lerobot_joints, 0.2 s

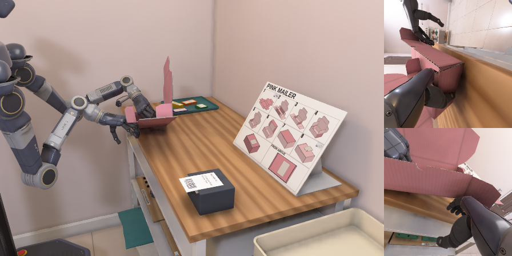R joints -41 17 -5 107 -49 -90 49, 473 -34 893, 35 -12 -93, 88 -29 37, 73, tips 15 3 124, 21 91 126, 4 90 126, -13 91 122, -27 93 108. L joints 25 46 -25 65 68 -83 -118, 629 155 879, 64 -22 -74, 30 95 -3, 2, tips 21 -41 123, 21 -61 125, 1 -53 120, -13 -45 111, -21 -38 97. Torso joints 530. Base. Camera 300 -1234 1419, 33 86 -38, 93 -36 0
{"right_j1.pos": -41.1, "right_j2.pos": 17.1, "right_j3.pos": -5.5, "right_j4.pos": 107.2, "right_j5.pos": -49.4, "right_j6.pos": -89.9, "right_j7.pos": 49.0, "right_grip.pos": 76, "right_thumb_x.pos": 14.8, "right_thumb_y.pos": 2.6, "right_thumb_z.pos": 124.1, "right_index_x.pos": 21.0, "right_index_y.pos": 90.6, "right_index_z.pos": 125.5, "right_middle_x.pos": 4.0, "right_middle_y.pos": 90.5, "right_middle_z.pos": 125.6, "right_ring_x.pos": -12.8, "right_ring_y.pos": 91.2, "right_ring_z.pos": 121.6, "right_little_x.pos": -27.4, "right_little_y.pos": 92.9, "right_little_z.pos": 107.9, "left_j1.pos": 25.2, "left_j2.pos": 46.3, "left_j3.pos": -24.9, "left_j4.pos": 65.3, "left_j5.pos": 68.5, "left_j6.pos": -83.4, "left_j7.pos": -118.1, "left_grip.pos": 2, "left_thumb_x.pos": 20.7, "left_thumb_y.pos": -40.7, "left_thumb_z.pos": 123.5, "left_index_x.pos": 21.4, "left_index_y.pos": -61.5, "left_index_z.pos": 125.1, "left_middle_x.pos": 1.5, "left_middle_y.pos": -53.2, "left_middle_z.pos": 119.8, "left_ring_x.pos": -12.7, "left_ring_y.pos": -44.6, "left_ring_z.pos": 111.4, "left_little_x.pos": -21.2, "left_little_y.pos": -37.8, "left_little_z.pos": 97.1, "t1.pos": 530.5, "forward.pos": 0.0, "left.pos": 0.0, "turn_left.pos": 0.0}

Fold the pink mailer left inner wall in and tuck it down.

{"right_j1.pos": -41.9, "right_j2.pos": 18.4, "right_j3.pos": -6.0, "right_j4.pos": 105.4, "right_j5.pos": -49.9, "right_j6.pos": -90.3, "right_j7.pos": 50.2, "right_grip.pos": 76, "right_thumb_x.pos": 14.6, "right_thumb_y.pos": 2.6, "right_thumb_z.pos": 124.2, "right_index_x.pos": 20.7, "right_index_y.pos": 90.3, "right_index_z.pos": 125.5, "right_middle_x.pos": 4.0, "right_middle_y.pos": 90.6, "right_middle_z.pos": 125.6, "right_ring_x.pos": -12.9, "right_ring_y.pos": 91.7, "right_ring_z.pos": 121.4, "right_little_x.pos": -27.3, "right_little_y.pos": 93.1, "right_little_z.pos": 108.0, "left_j1.pos": 25.1, "left_j2.pos": 46.0, "left_j3.pos": -25.0, "left_j4.pos": 65.2, "left_j5.pos": 68.2, "left_j6.pos": -83.0, "left_j7.pos": -117.9, "left_grip.pos": 0, "left_thumb_x.pos": 21.7, "left_thumb_y.pos": -72.2, "left_thumb_z.pos": 106.2, "left_index_x.pos": 21.1, "left_index_y.pos": -50.4, "left_index_z.pos": 121.4, "left_middle_x.pos": 4.4, "left_middle_y.pos": -43.3, "left_middle_z.pos": 113.9, "left_ring_x.pos": -7.9, "left_ring_y.pos": -35.2, "left_ring_z.pos": 104.0, "left_little_x.pos": -20.0, "left_little_y.pos": -40.2, "left_little_z.pos": 98.0, "t1.pos": 530.2, "forward.pos": 0.0, "left.pos": 0.0, "turn_left.pos": 0.0}
